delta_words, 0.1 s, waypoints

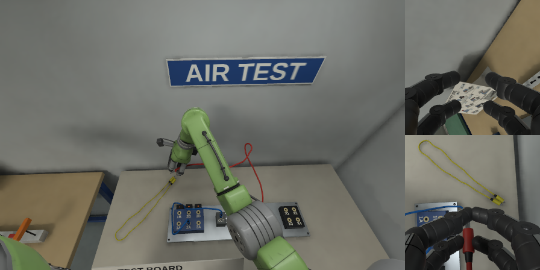R -108 590 380, -35 94 0, -1 0 100, 0, tips 18 -5 145, 18 5 145, -18 6 145, -18 -17 147. L -706 383 206, -47 65 60, 40 76 -51, 26, tips 18 21 146, 18 -21 147, -18 -21 147, -18 21 147. Base. Camera 871, 0 73 68, 100 0 0

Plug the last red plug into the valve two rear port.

R left 2 tipaway 0 open 1t500522486i500469477m500467478r500539476 L left 2 down 1 tipaway 0 close 1i500500500m500500500r500500500 B500501501
